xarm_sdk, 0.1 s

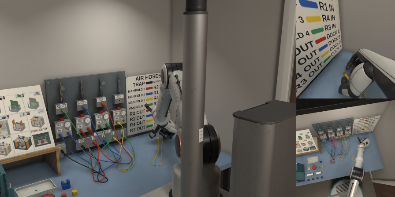R 779 -459 24, 58 3 -82, 6 -100 0, 17, tips 24 39 155, 24 94 157, 9 62 105, -15 57 94, -30 55 84. Base. Camera -507 652 689, 75 -61 -25, -63 -77 -1
arm.set_servo_cartesian([778.8, -458.8, 24.3, 180.0, -35.2, 3.4])
arm.set_gripper_position(108)
arm.move_thumb(24.2, 39.0, 154.8)
arm.move_index(24.1, 94.0, 156.8)
arm.move_middle(9.1, 61.5, 104.9)
arm.move_ring(-14.5, 57.4, 93.6)
arm.move_little(-30.2, 55.4, 84.4)
base.move(0.0, 0.0, 0.0)

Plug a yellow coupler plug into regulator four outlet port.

arm.set_servo_cartesian([779.8, -458.4, 20.0, 179.7, -35.3, 3.3])
arm.set_gripper_position(107)
arm.move_thumb(24.2, 39.1, 154.8)
arm.move_index(23.7, 93.6, 156.7)
arm.move_middle(9.1, 61.6, 105.1)
arm.move_ring(-14.2, 57.0, 93.4)
arm.move_little(-29.8, 55.3, 84.4)
base.move(0.1, 0.0, 0.0)
